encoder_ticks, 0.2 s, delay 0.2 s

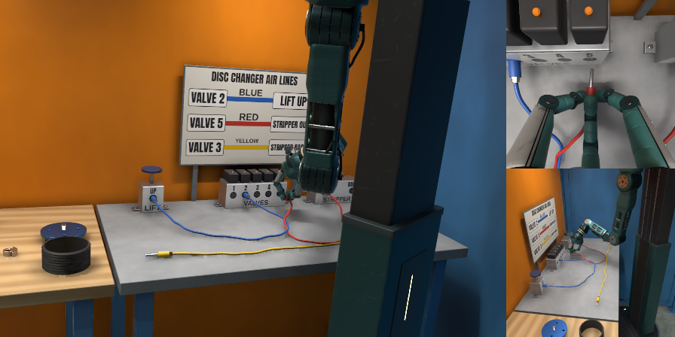R joints 63 4 101 52 -91 85, 358 -287 902, 33 -17 -93, -81 -56 -18, 11, tips 0 -15 152, 13 7 153, 10 -6 134. Torso joints 773. Base. Camera -529 927 1356, 63 -74 -24, -74 -66 8
2767,2096,3194,2642,1015,3012,11,0,-15,152,13,7,153,10,-6,134,773,0,0,2048

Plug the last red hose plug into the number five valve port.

2766,2120,3163,2650,995,2987,0,0,-7,148,2,1,148,9,-6,134,773,0,0,2048
